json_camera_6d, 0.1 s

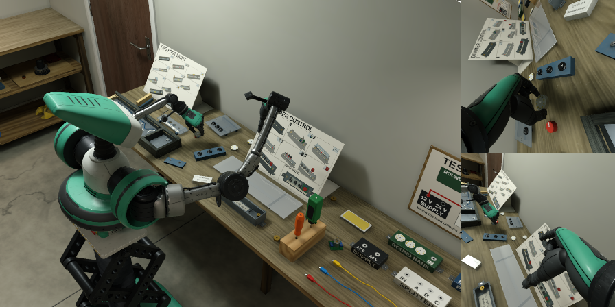R 120 -132 1722, -23 65 73, 14 -72 68, 69, tips 15 -11 123, 15 104 124, 6 43 75, -10 40 67, -21 38 62. L -162 -103 2179, 18 56 81, -85 -33 41, 19, tips 15 -24 124, 15 -71 125, 7 -45 63, -10 -42 56, -22 -42 51. Base. Camera 2232, 2 -78 -62
{"right": {"position": [0.120, -0.132, 1.722], "rotation": [-0.964, -0.256, -0.073, 0.138, -0.718, 0.682], "gripper": 0.069, "thumb": [0.015, -0.011, 0.123], "index": [0.015, 0.104, 0.124], "middle": [0.006, 0.043, 0.075], "ring": [-0.010, 0.040, 0.067], "little": [-0.021, 0.038, 0.062]}, "left": {"position": [-0.162, -0.103, 2.179], "rotation": [-0.497, 0.759, -0.421, -0.850, -0.327, 0.413], "gripper": 0.019, "thumb": [0.015, -0.024, 0.124], "index": [0.015, -0.071, 0.125], "middle": [0.007, -0.045, 0.063], "ring": [-0.010, -0.042, 0.056], "little": [-0.022, -0.042, 0.051]}, "base": [0.000, 0.000, 0.000]}

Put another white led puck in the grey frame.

{"right": {"position": [0.130, -0.114, 1.724], "rotation": [-0.975, -0.222, 0.005, 0.170, -0.728, 0.664], "gripper": 0.053, "thumb": [0.015, 0.001, 0.124], "index": [0.015, 0.092, 0.125], "middle": [0.006, 0.043, 0.075], "ring": [-0.010, 0.040, 0.066], "little": [-0.021, 0.039, 0.060]}, "left": {"position": [-0.166, -0.119, 2.165], "rotation": [-0.416, 0.786, -0.457, -0.892, -0.255, 0.372], "gripper": 0.004, "thumb": [0.016, -0.034, 0.122], "index": [0.016, -0.060, 0.123], "middle": [0.007, -0.045, 0.063], "ring": [-0.010, -0.042, 0.057], "little": [-0.022, -0.042, 0.051]}, "base": [0.000, 0.000, 0.000]}
